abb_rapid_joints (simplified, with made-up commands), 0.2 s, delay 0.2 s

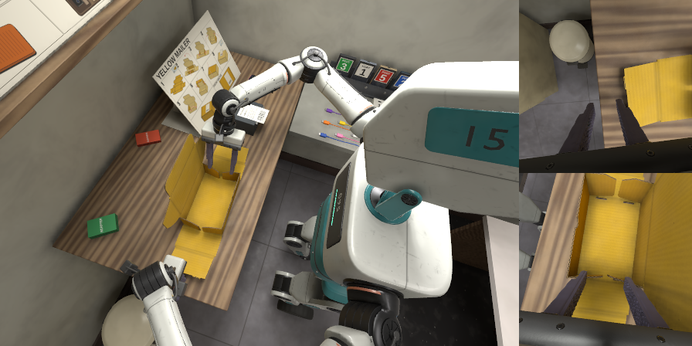R joints 100 38 -101 91 -72 73 -42, 502 -122 83, -1 28 -96, 100 3 0, 69. L joints 114 47 -125 96 -75 72 43, 488 280 53, 0 0 -100, 3 -100 0, 40. Torso joints 339. Base. Camera 318 277 874, 5 -47 -88, -96 -28 9
T_ROB_R: MoveAbsJ [99.6,38.0,-100.6,90.7,-71.6,73.1,-42.2], v10, fine, tool0;
T_ROB_R: g_MoveTo 69.0;
T_ROB_L: MoveAbsJ [114.4,46.9,-124.8,95.7,-74.6,72.4,43.3], v10, fine, tool0;
T_ROB_L: g_MoveTo 40.1;
Set_torso [339.1];
Set_base [0.0,0.0,0.0];

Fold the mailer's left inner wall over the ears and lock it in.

T_ROB_R: MoveAbsJ [99.2,37.8,-101.0,90.7,-71.9,72.8,-42.2], v30, fine, tool0;
T_ROB_R: g_MoveTo 68.9;
T_ROB_L: MoveAbsJ [113.6,46.9,-125.1,95.2,-75.1,72.1,43.1], v20, fine, tool0;
T_ROB_L: g_MoveTo 56.4;
